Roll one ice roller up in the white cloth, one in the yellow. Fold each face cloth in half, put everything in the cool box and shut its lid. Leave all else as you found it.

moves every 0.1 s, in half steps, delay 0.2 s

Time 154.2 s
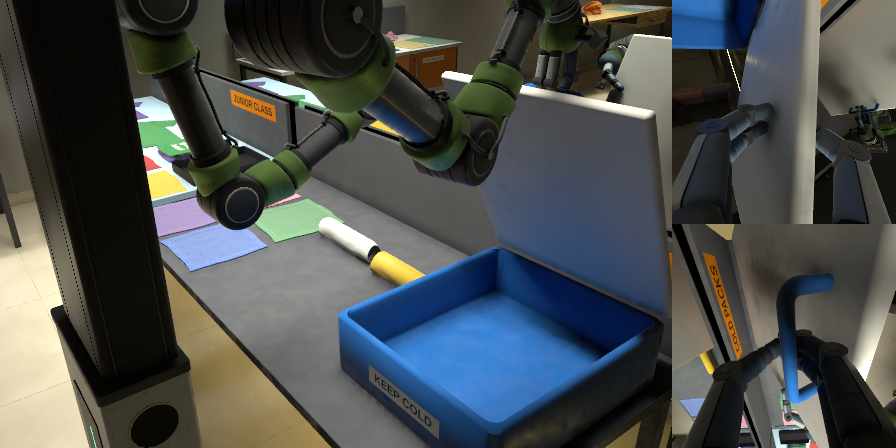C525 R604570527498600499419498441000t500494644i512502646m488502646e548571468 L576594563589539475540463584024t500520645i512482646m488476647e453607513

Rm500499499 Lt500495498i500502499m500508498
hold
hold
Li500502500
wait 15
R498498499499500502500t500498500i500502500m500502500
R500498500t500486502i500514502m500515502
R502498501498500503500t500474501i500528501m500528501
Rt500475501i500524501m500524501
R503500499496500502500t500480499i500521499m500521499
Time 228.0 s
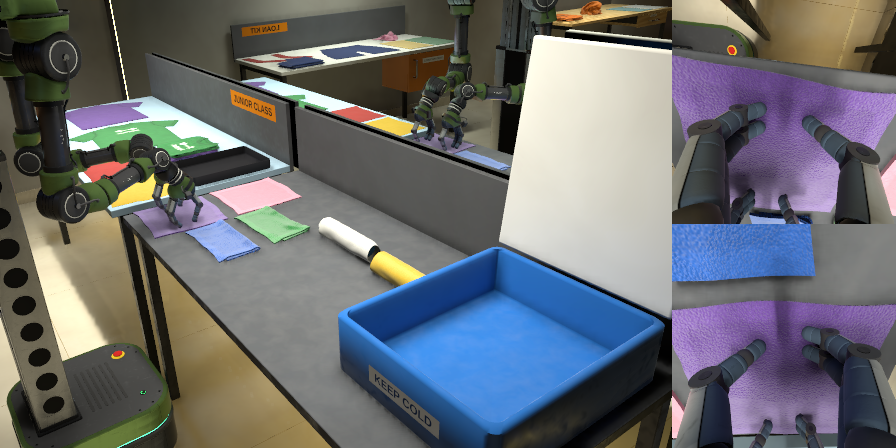C525 R373706709500600500419500441039t500471645i512528646m488527646e319651623 L352706744500600500580500559039t500529645i512473646m488472646e252652722

Ri500501501 Li500499500
Li500499501
hold
Li500499501m500500501
Rt500504500i500497500m500496500 Lt500496500i500503500m500504500
Rt500505500i500496500m500495500 Li500505500
Ri500495500 Lt500496500m500505500
Rt500505500m500495500 L500504500t500496500i500505500m500504500
Rt500505500i500496500m500495500 Lt500496500i500505500m500504500
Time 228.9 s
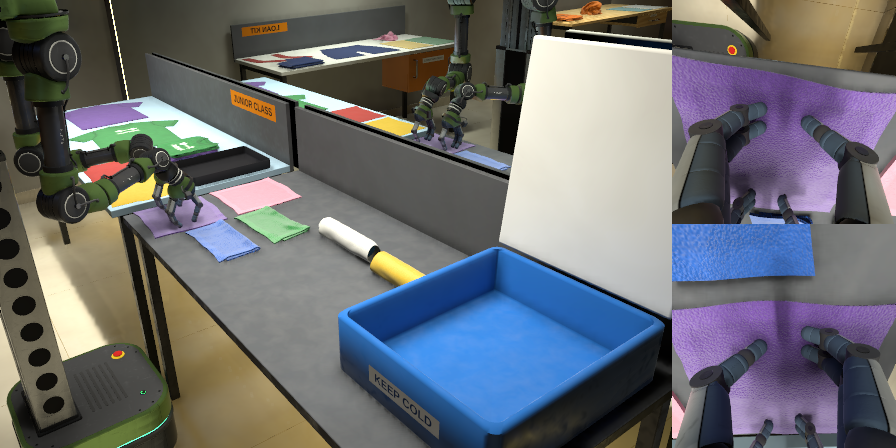C525 R373706709500600500419500441035t500474645i512526646m488525647e319651623 L352706744500600500580500559035t500527645i512474646m488474646e253652722

Ri500496500m500495500 Lt500496500m500504500
Rt500505500i500496500m500495500 Lt500496500i500504500m500504500
Rt500504500i500496500m500495500 Lt500496500i500504500m500504500
Rt500504500 Lt500496500i500504500m500504500
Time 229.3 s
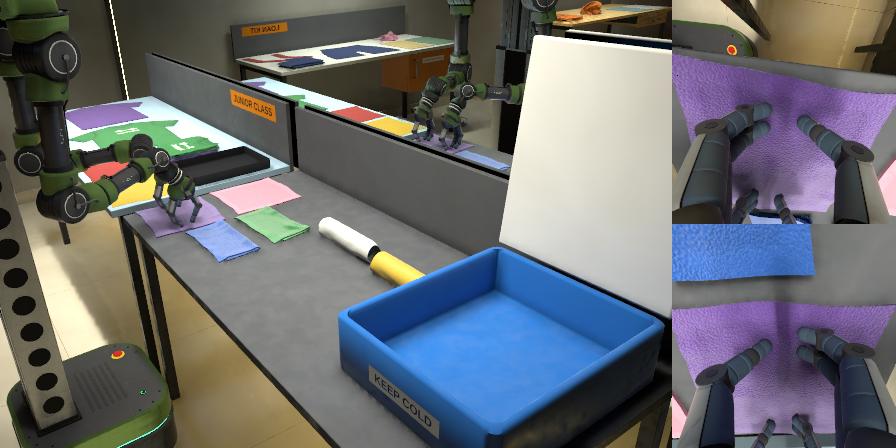C525 R373706709500600500419500441025t500479645i512522646m488520646e319651623 L352706744500600500580500560027t500523645i512479646m488478646e253652722

Rt500505500i500497501m500496500 Lt500496500i500504500
Ri500497501m500496500 Lt500496500i500504500m500504500
Rt500505500i500497500m500496500 Lt500496500i500504500
Rt500505500i500496500m500496500 L497506501t500496500i500504500m500503500
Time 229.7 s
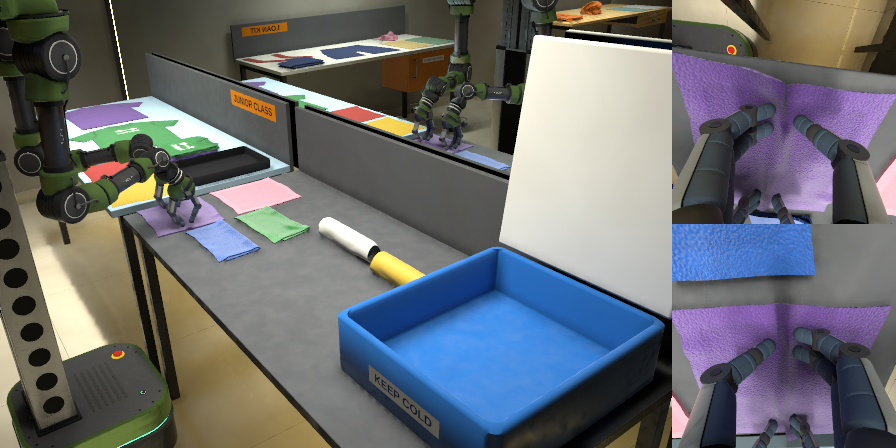C525 R373706709500600500419500441017t500483645i512518646m488516646e319651623 L353706744500600500580500560019t500519645i512483646m488482646e253652722

Rt500505500i500496500m500496500 Lt500496500i500504500m500503500
Rt500505500m500496500 Lt500496500i500504500m500503500
Rt500506500i500496501m500495500 L498504499t500496500i500504501m500503501
Rt500501500i500496501m500495500 Lt500495500i500504501m500503501
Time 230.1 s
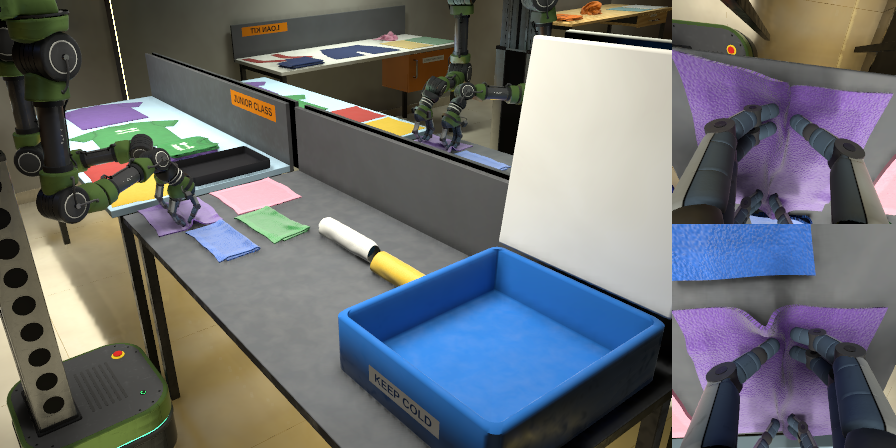C525 R373706709500600500419500441010t500487646i512515646m488512646e319651623 L353706744501600500580500560012t500515645i512487646m488485646e253652722

Ri500496500m500494499 Lt500495500i500504500m500504500
Rt500500499i500495500m500493499 L497506501t500495500i500506500m500505500
Ri500495500m500493499 Lt500494500i500506500m500505500
R501504498m500496499 L497506501t500499499m500505500
